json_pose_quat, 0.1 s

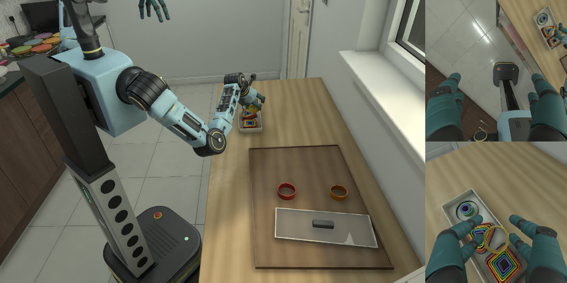R 608 -232 91, 64 2 -77, 3 -100 0, 42, tips 19 -29 131, 19 29 131, -19 30 131, -19 -29 131. L 438 168 477, 0 0 -100, 0 -100 0, 112, tips 19 66 131, 19 -66 131, -19 -66 131, -19 66 131. Base. Camera -335 -932 775, 54 59 -60, 68 -73 -10
{"right": {"position": [0.608, -0.232, 0.091], "rotation": [0.004, -0.941, -0.014, -0.338], "gripper": 0.042, "thumb": [0.019, -0.029, 0.131], "index": [0.019, 0.029, 0.131], "middle": [-0.019, 0.030, 0.131], "ring": [-0.019, -0.029, 0.131]}, "left": {"position": [0.438, 0.168, 0.477], "rotation": [0.001, -1.000, 0.000, 0.000], "gripper": 0.112, "thumb": [0.019, 0.066, 0.131], "index": [0.019, -0.066, 0.131], "middle": [-0.019, -0.066, 0.131], "ring": [-0.019, 0.066, 0.131]}, "base": [0.000, 0.000, 0.000]}

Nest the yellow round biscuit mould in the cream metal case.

{"right": {"position": [0.662, -0.168, 0.089], "rotation": [0.024, -0.937, -0.063, -0.343], "middle": [-0.019, 0.027, 0.131], "ring": [-0.019, -0.027, 0.131]}, "left": {"rotation": [0.000, -1.000, 0.000, 0.001]}}
